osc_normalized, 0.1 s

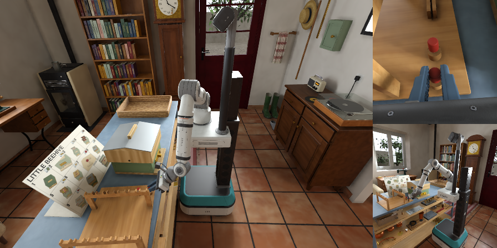R 344 540 873, 79 6 -62, 7 -100 -1, 16. Base. Camera 105 1107 1647, 5 -83 -55, -100 -3 -4

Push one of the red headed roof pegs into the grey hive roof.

[0.000, 0.000, 0.062, 0.000, 0.000, 0.000, 0.99, 0.000, 0.000, 0.000]
